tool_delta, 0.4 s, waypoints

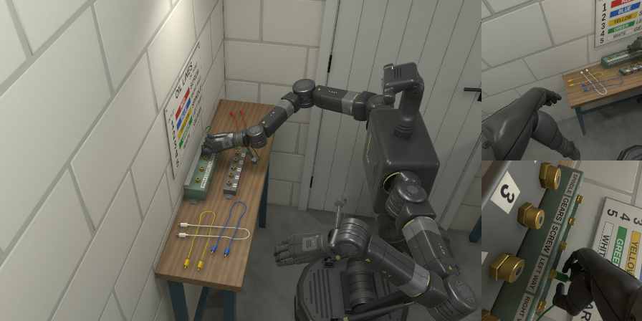R -134 1207 1385, -63 38 68, -75 -5 -66, 11, tips 16 29 106, 17 66 107, 6 44 66, -10 41 58, -22 41 52. L 164 1040 737, 2 94 34, 100 0 -5, 96, tips 15 12 123, 21 -106 124, 4 -106 125, -13 -107 122, -28 -104 102. Base. Camera 1296, 0 69 73, 100 0 0

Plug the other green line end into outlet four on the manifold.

R497500479500500499501t501499500i500501500m500499508r500500505l501498507 L501500500501500500500
